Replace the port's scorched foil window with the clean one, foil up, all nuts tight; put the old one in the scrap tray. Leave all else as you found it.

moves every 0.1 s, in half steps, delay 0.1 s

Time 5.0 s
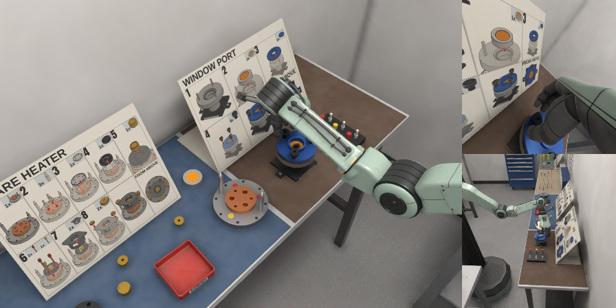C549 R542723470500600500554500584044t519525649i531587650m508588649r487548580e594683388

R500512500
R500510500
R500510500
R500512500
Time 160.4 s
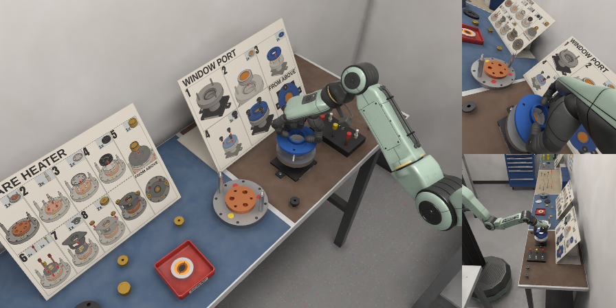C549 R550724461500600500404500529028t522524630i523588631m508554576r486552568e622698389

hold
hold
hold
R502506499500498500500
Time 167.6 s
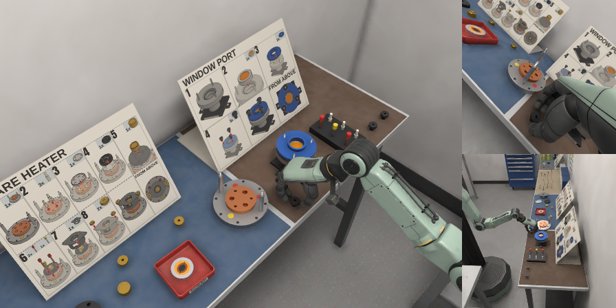C549 R548743424500600500416500555032t520531649i530582650m508583650r487549580e635713356

hold
hold
Rt500502500i500499500m500498500
Rt500505500i500495500m500495500
hold
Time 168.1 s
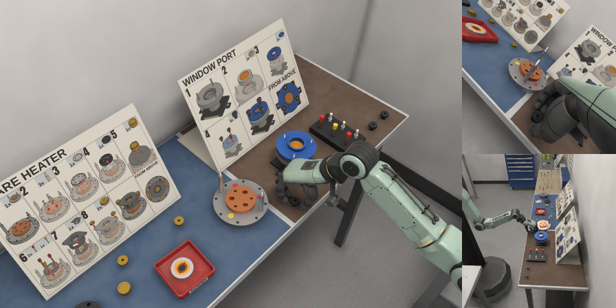C549 R548744423500600500416500555032t519530649i530582650m508582650r487549580e636713356

Rt500504500i500496500m500495500
Rt500504500i500496500m500495500
Rt500504500i500496500
Rt500501500m500499500
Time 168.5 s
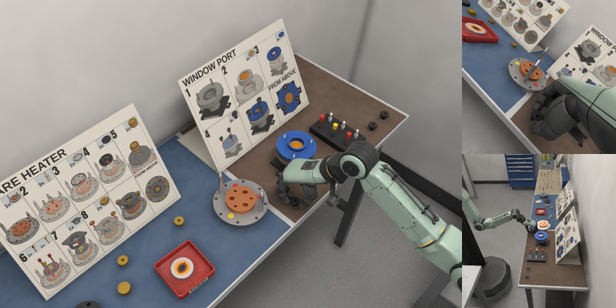C549 R548744423500600500416500555021t520536649i530576650m508576650r487549580e636713356

Rt500505499i500499500m500498499r500500499
Rt501511497i499497499m500495498r500500496
Rt501513496i499496498m500494497
Rt500509497m500495498r500500496
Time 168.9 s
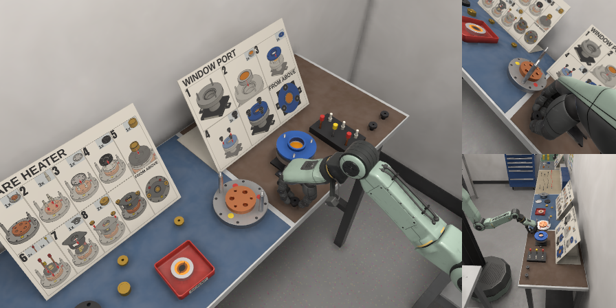C549 R548744424500600500416500555018t520537649i531575650m508575650r487549578e636713356

R500502500t500509498i500494499m499494498r500500497
R500504500r500500497
Rr500501497
Rt500511497r500501497
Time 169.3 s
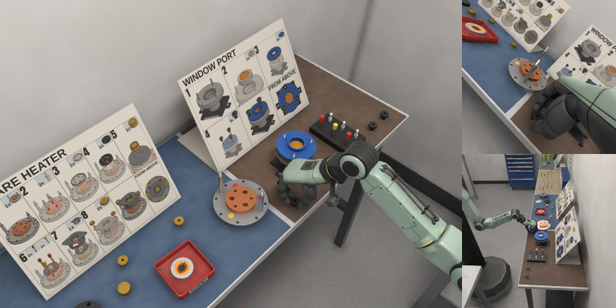C549 R548744424500600500416500555017t520537648i531574650m508574649r487549573e636713356

Rt501513496i499495498m500494498r500501497
Rt501514496i499494498m500493498r500501497
R500500500t501515496
R500488500m500493497r500501498
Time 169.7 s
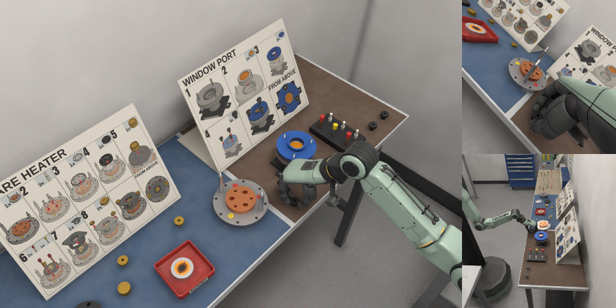C549 R548744423500600500416500555016t520538648i531574650m508574650r487550570e636713356

R500470500500498500500i498493498r500501498
R500448500500490500500
R500432500500480500500
R501426502500470500500
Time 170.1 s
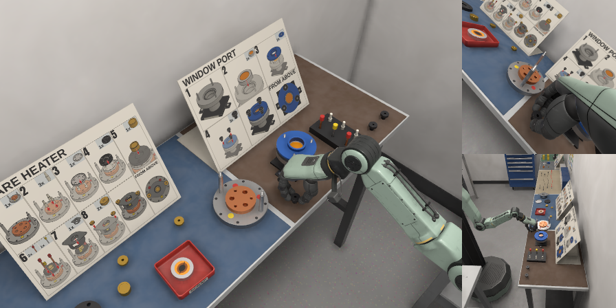C549 R548738423500600500414500552016t520538648i531574650m508574650r487551567e635713357

R502428504500464500500
R500428509500462500500
R498434521497464499500
R498452540497464499500
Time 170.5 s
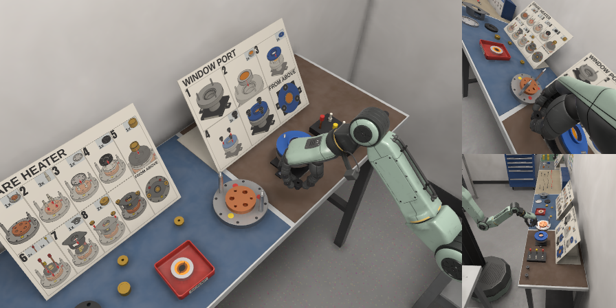C549 R548722424499600501404499529016t520538648i530574650m508574650r487551567e629710366

R500470559499462498500
R500486570500462500500
R499496572498464501500
R499504572498464501500
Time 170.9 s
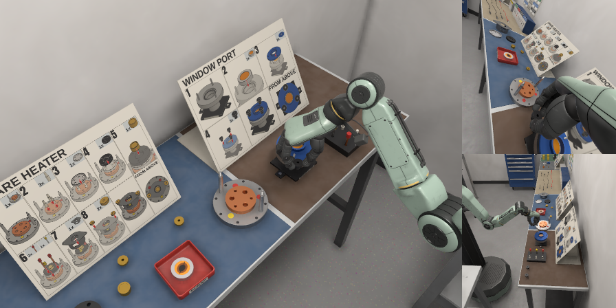C549 R548715436500600501400500501016t520538648i530574650m508574650r487551567e622702381

R499508566500466500500
R500514546500474500500
R501518522500482500500
R501514508503490501500
